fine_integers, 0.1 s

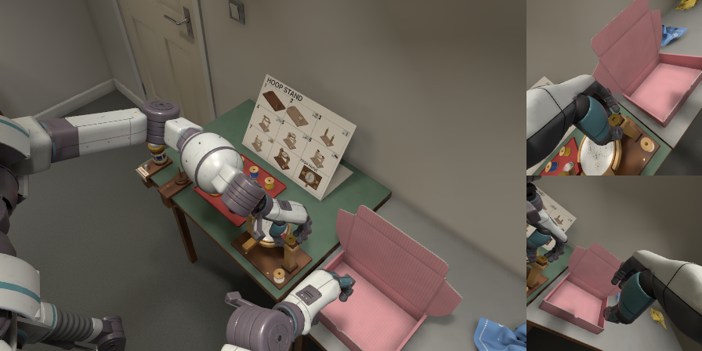R 666 -325 323, 34 3 -94, 88 34 33, 56, tips 21 20 153, 30 96 155, 6 96 154. L 703 -61 182, 0 -2 -100, -100 0 0, 31, tips 21 -32 153, 34 -83 155, 9 -83 154. Base. Camera 430 -628 1164, 22 62 -75, 93 -36 -3
66628,-32462,32329,16364,23398,3187,5571,2149,1998,15339,2962,9597,15477,593,9621,15449,70288,-6098,18211,22150,-22107,236,3137,2104,-3159,15281,3361,-8343,15456,897,-8330,15428,0,0,0

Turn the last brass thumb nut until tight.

66663,-32467,32350,16359,23400,3193,5537,2154,2023,15339,2960,9615,15478,593,9570,15450,70396,-6013,18210,24147,-20225,186,2344,2099,-3503,15283,3361,-7843,15456,897,-7830,15428,4,0,1
